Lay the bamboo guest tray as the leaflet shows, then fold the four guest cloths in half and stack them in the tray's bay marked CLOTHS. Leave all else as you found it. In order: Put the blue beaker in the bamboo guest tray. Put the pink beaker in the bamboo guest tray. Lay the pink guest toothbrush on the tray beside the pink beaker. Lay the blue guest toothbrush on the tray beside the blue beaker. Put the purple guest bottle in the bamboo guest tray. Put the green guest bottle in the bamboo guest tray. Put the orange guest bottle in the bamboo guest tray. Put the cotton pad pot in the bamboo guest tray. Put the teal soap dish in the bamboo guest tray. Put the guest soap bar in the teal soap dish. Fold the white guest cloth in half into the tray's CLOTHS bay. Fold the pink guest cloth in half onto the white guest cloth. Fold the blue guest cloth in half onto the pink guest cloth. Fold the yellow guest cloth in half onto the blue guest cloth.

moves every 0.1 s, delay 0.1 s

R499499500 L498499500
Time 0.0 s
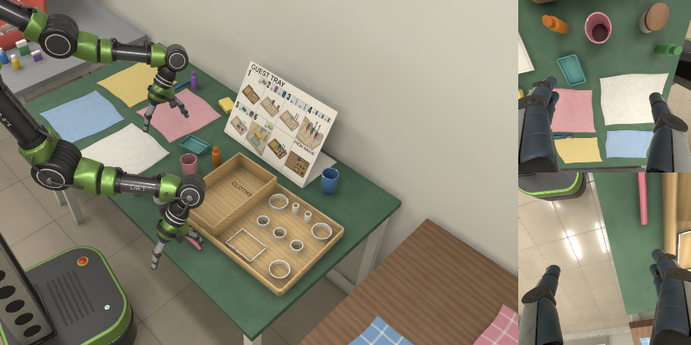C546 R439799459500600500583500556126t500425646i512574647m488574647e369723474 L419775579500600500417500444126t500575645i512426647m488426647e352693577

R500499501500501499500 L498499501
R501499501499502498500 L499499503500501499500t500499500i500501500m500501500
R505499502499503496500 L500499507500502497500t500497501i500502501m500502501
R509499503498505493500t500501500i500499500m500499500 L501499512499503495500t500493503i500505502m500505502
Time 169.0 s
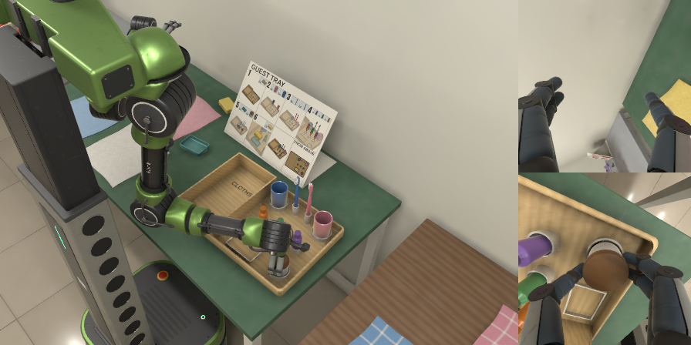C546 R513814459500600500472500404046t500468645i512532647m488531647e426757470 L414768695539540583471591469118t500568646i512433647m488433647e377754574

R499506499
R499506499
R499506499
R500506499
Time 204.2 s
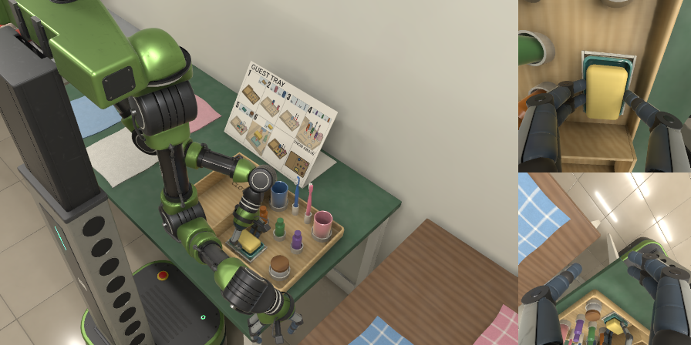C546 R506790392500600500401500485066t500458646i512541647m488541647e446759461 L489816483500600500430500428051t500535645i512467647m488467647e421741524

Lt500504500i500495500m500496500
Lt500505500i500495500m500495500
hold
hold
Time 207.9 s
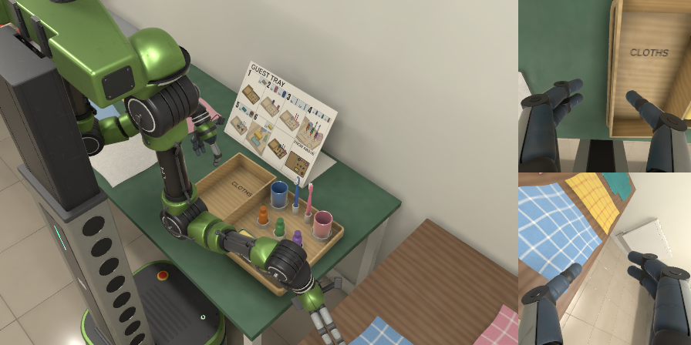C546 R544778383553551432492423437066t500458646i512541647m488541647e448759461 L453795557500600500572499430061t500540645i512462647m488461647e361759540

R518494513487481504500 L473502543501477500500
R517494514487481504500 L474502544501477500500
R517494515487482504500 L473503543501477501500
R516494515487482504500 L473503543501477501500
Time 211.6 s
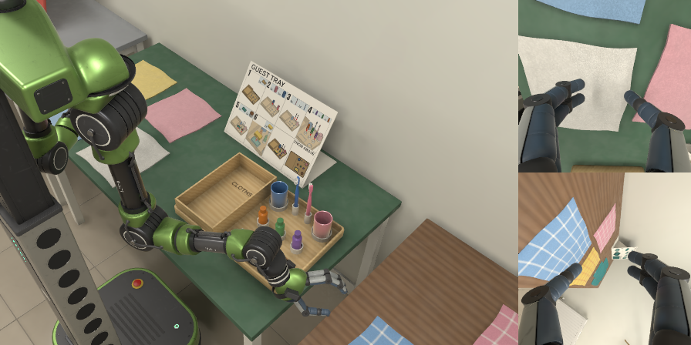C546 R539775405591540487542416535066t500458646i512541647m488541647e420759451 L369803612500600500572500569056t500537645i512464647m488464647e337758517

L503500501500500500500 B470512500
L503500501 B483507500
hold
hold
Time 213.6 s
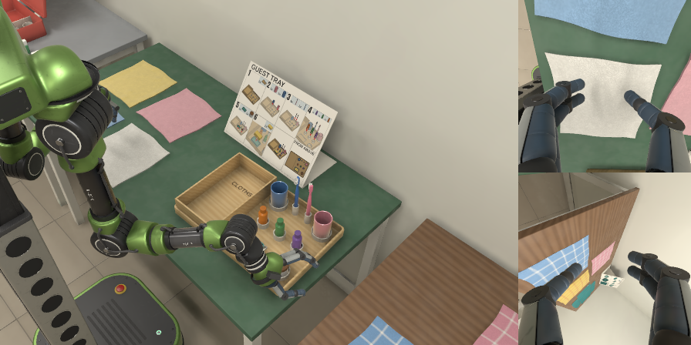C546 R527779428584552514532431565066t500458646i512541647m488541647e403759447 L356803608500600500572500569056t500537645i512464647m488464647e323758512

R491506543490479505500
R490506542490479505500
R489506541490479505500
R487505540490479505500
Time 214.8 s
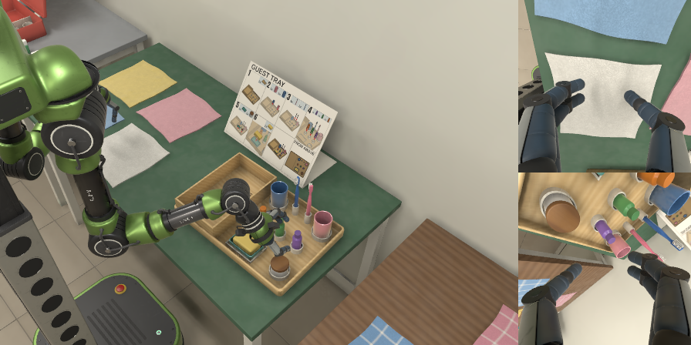C546 R514785467552575541483462591066t500458646i512541647m488541647e399759447 L356803608500600500572500569056t500537645i512464647m488464647e323758512

R478504528489479504500
R477504527489479503500
R477504525489479503500
R476504524489480503500
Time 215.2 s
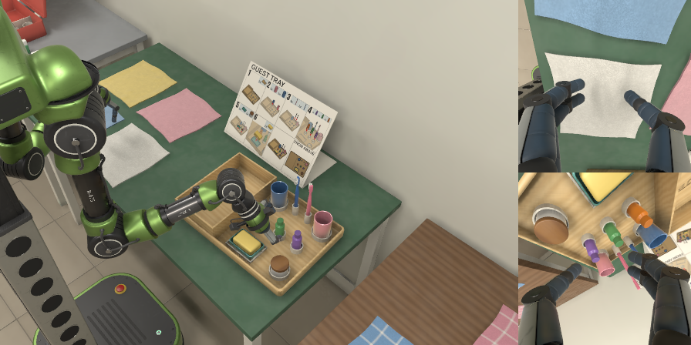C546 R506787476539583541463473589066t500458646i512541647m488541647e398759446 L356803608500600500572500569056t500537645i512464647m488464647e323758512

R476504523489480503500
R475503521489480503500
R475503520489479503500
R475503518488479503500
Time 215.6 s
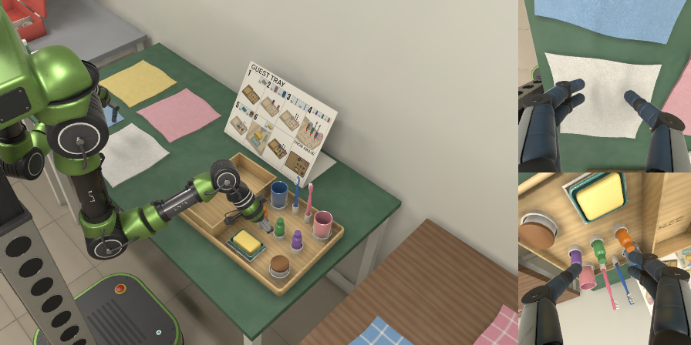C546 R499789484527589537445482581066t500458646i512541647m488541647e397759445 L356803608500600500572500569056t500537645i512464647m488464647e323758512

R476503517488479502500
R476502517488480502500
R476502521489480502500
R477503526490479502500i500499500
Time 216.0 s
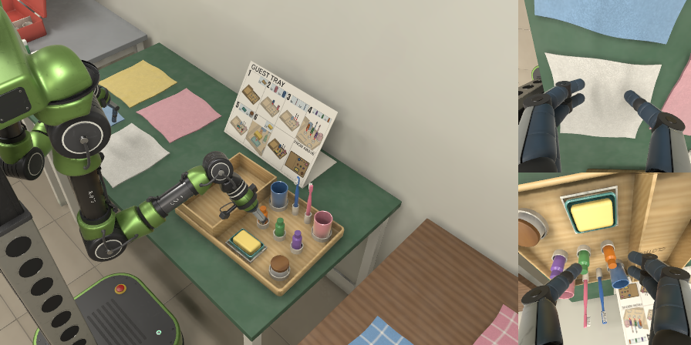C546 R491790490516594530428491568066t500458646i512541647m488541647e397759444 L356803608500600500572500569056t500537645i512464647m488464647e323758512

R478505534492479501500
R478506542493479501500t500501500m500499500
R477507549494479501500
R475508555496479501500
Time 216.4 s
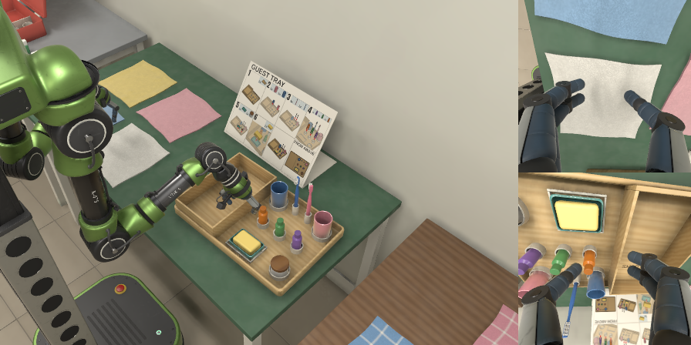C546 R484792499510597524415496553065t500458646i512541647m488541647e398759444 L356803608500600500572500569056t500537645i512464647m488464647e323758512

R473508557496479501500
R470508558497479501500
R467507557497479500500i500499500m500499500
R463507555497480500500t500501500
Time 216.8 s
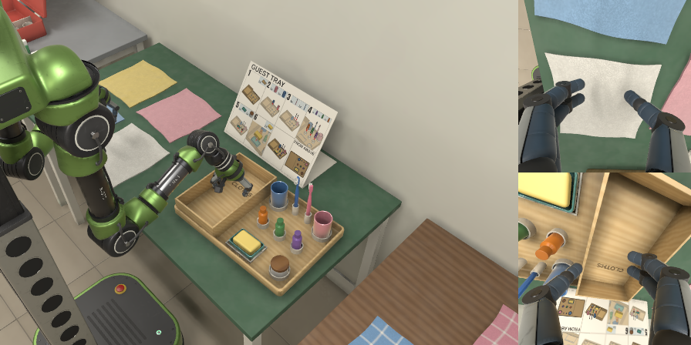C546 R475795520503598519404497529064t500459646i512540647m488540647e404759450 L356803608500600500572500569056t500537645i512464647m488464647e323758512

R460506553497480500500t500504500i500497500m500497500
R457506550497480500500t500501500i500500499m500499500
R455506548497480500500i500499500
R452506546497480500500i500499500
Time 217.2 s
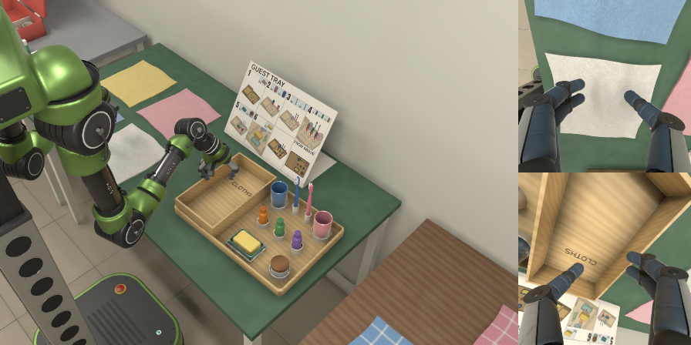C546 R462797538499599515400499506061t500461646i512539647m488538647e406759456 L356803608500600500572500569056t500537645i512464647m488464647e323758512

R450505544497481500500
R448504541497481500500t500501500m500499500
R446504538497481500500
R444503536498481499500
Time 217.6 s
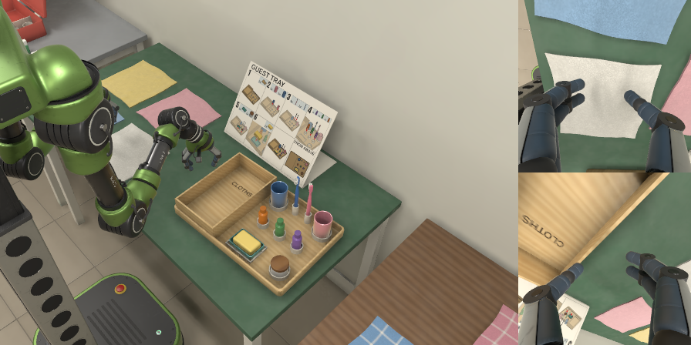C546 R448799551497599511401499487061t500461646i512538647m488538647e407758461 L356803608500600500572500569056t500537645i512464647m488464647e323758512

R442503533498481499500i500499500
R441502530498481499500t500501500
R439503526497482499500m500499500 L500500499
R438502524498482499500 L500501499
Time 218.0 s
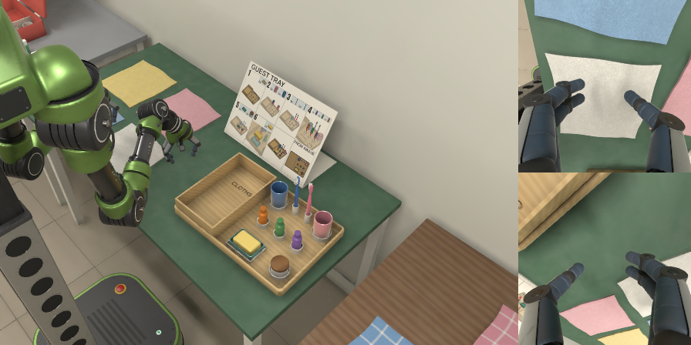C546 R428800563497600506407500464059t500462646i512537647m488538647e404757469 L356803608500600500572500569056t500537645i512464647m488464647e323758512

R437502521498482499500t500504499i500497499m500496499 L499503499
R436501518498482499500t500501500i500499500m500499500 L499505498
R436502515498483499500t500504500i500497500m500497500 L499507498
R438502512498483499500t500499500i500500501m500501500 L499509498
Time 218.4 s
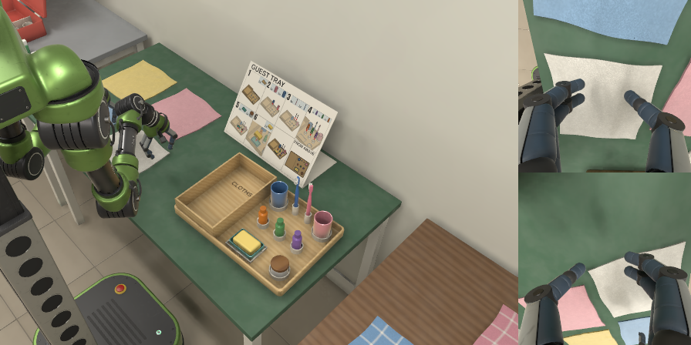C546 R407801571498600503416500446055t500464645i512536646m488536646e400755475 L356804608500600500572500569056t500537645i512464647m488464647e323758512

R444506509498485499500t500499500 L499510498
R453509508498488499500i500501500m500501500 L498511497
R465514506499491499500 L498511497
R476517505 L499510497
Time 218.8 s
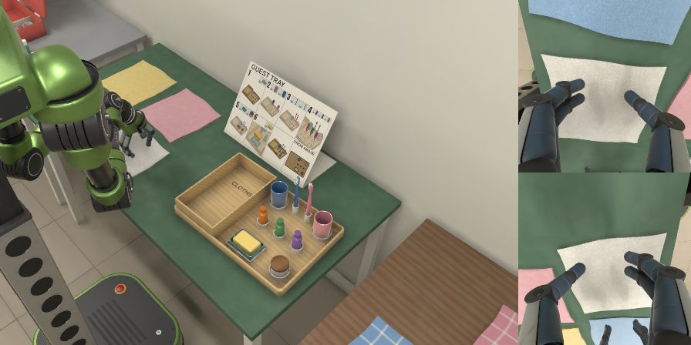C546 R391803574500600500425500434055t500463645i512536647m488536646e396754478 L355807608500600500572500569056t500537645i512464647m488464647e323758511

R485519503500497500500 L499509498
R492518503 L499507498
R496514502 L499505498
R498509501 L499504499
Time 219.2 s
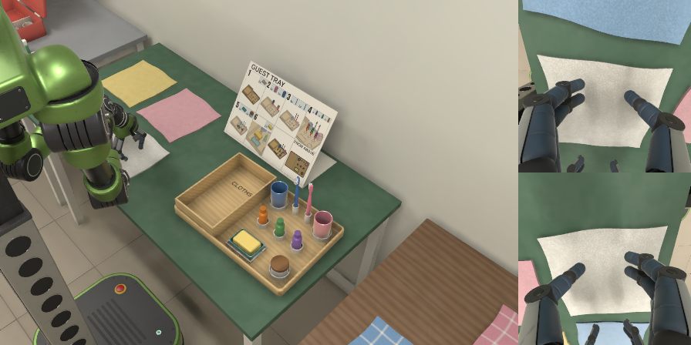C546 R385810576500600499428500431056t500463645i512536647m488536646e394753481 L355811607500600500572500569056t500537645i512464647m488464647e323758511

R499505500 L500502499
hold
hold
hold
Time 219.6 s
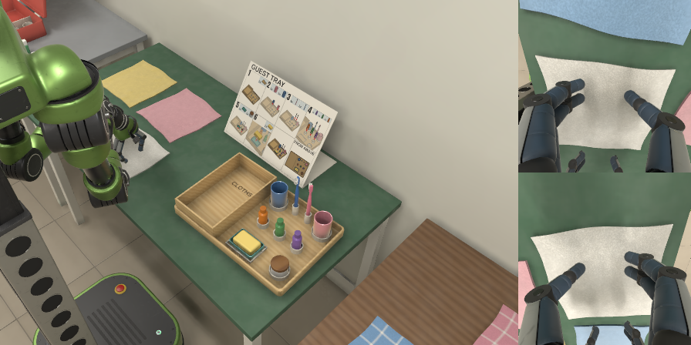C546 R384811577500600500428500430056t500463645i512536647m488536646e394753481 L355812607500600500572500569056t500537645i512464647m488464647e323758511

hold
hold
R501499498
L501498498
R501499498
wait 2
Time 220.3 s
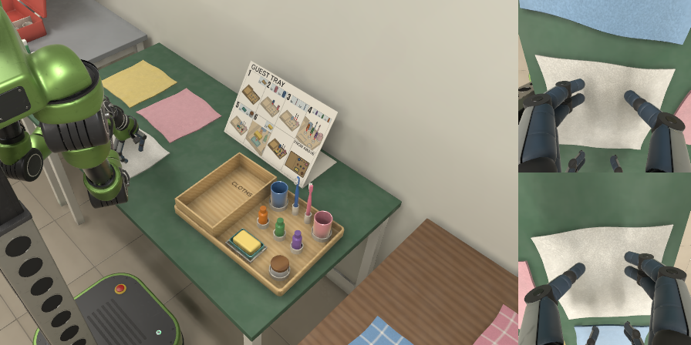C546 R385811576500600500428500431056t500463645i512536647m488536646e394753481 L355812607500600500572500569056t500537645i512464647m488464647e322758510

hold
R500501499 L500501499
R500502499 L500502499
R500505499 L500505499
R501507499 L500507499
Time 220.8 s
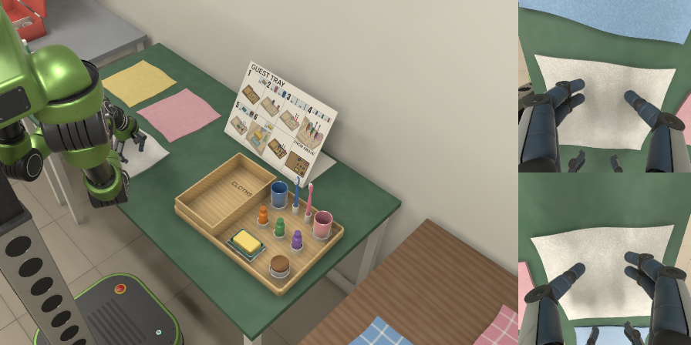C546 R385812576500600500428500430056t500463645i512536647m488536646e394753481 L355812607500600500572500569056t500537645i512464647m488464647e322758511

R501510498 L500510498
R501513498 L500512498
R500514499 L500514498
R500515499 L501515499
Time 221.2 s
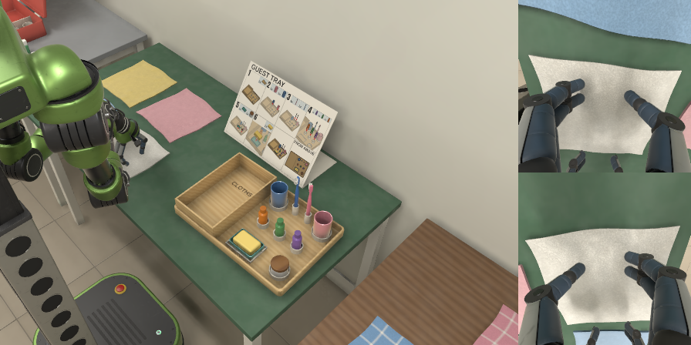C546 R385816576500600499428500430056t500463645i512536647m488536646e394753481 L355816607500600500572500569056t500537645i512464647m488464647e322758510

R500513499 L501514499
R500512499 L501511499
R500508499 L500508499
R500506498 L500505499
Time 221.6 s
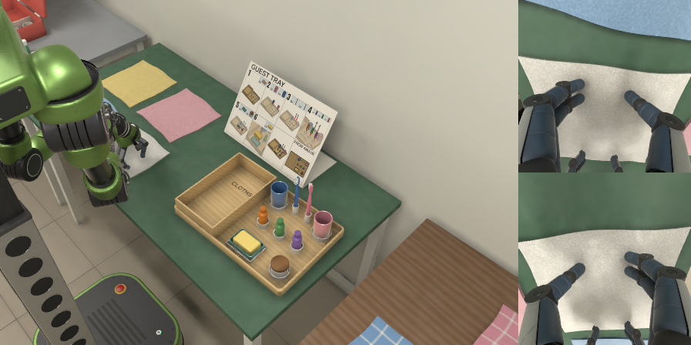C546 R385820576500600499428500431056t500463645i512536647m488536646e394753482 L355821607500600500572500569056t500537645i512464647m488464647e322758511

hold
hold
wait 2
R500500499 L500500499
R500501499 L500501499
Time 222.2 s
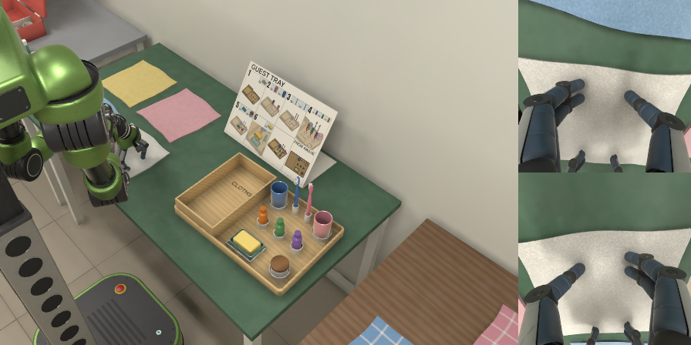C546 R385821576500600500428500430056t500463645i512536647m488536646e394753481 L355821607500600500572500569056t500537645i512464647m488464647e322758511

R500502499 L500502499
R500503499 L500502499
R500504499 L500503499
R500504499 L500503499
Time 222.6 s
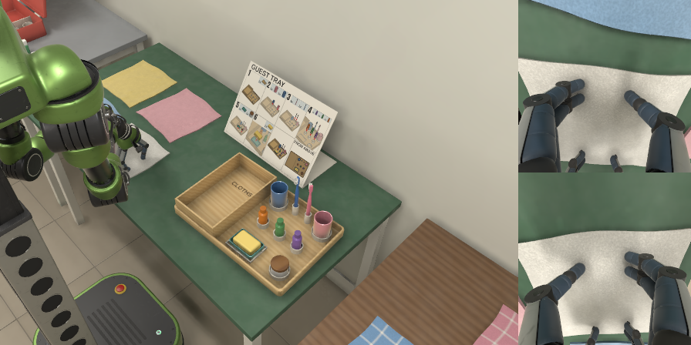C546 R385822576500600500428500431056t500463645i512536647m488536646e394753482 L355822607500600500572500569056t500537645i512464647m488464647e322758511

R500504499 L500503499
R500504499
Lm500501500
R500503499 L500502499500499499500
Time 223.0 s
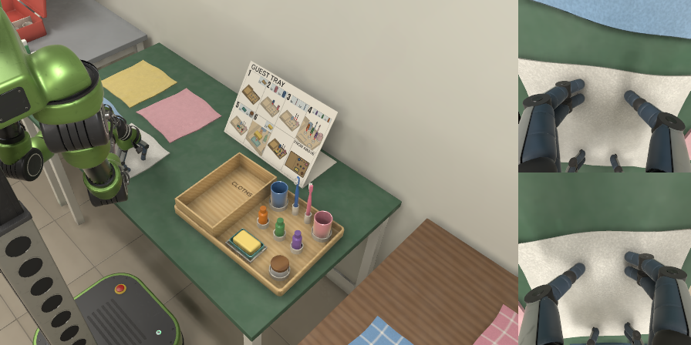C546 R385823576500600500428500431056t500463645i512536646m488536646e394752482 L355823607500600500572500569056t500537645i512464647m488464647e323758511

R500502499
hold
Ri500499500m500499500 Lt500499500i500501499
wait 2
Rt500503500i500498500m500498500 Lt500497500i500502500m500502500
Rt500510498i500493499m500493499 Lt500491499i500507500m500507500
Rt500516497i500488498m500488498 Lt500484497i500512499m500512498
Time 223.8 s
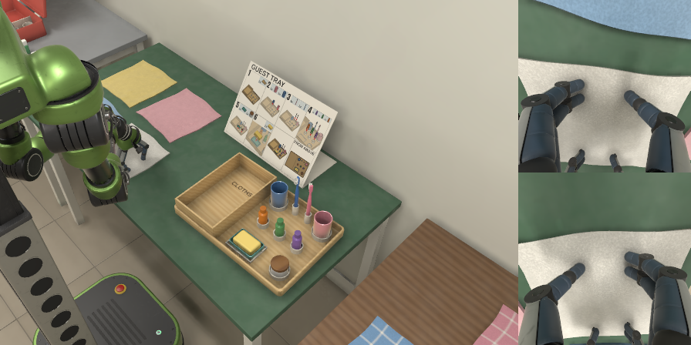C546 R385823576500600500428500431055t500464645i512536646m488536646e394752482 L355823607500600500572500570055t500536645i512464646m488464646e323758511

Rt500517496i500486498m500486498 Lt500483496i500514498m500515498
R501502499t500513497i500487498m500487498 L500502499501500500500t500486497i500514498m500515498
Rt500506499i500491499m500491499 Lt500494499i500509499
R501502499t500501501i500495500m500495500 Lt500499501i500505500m500506500
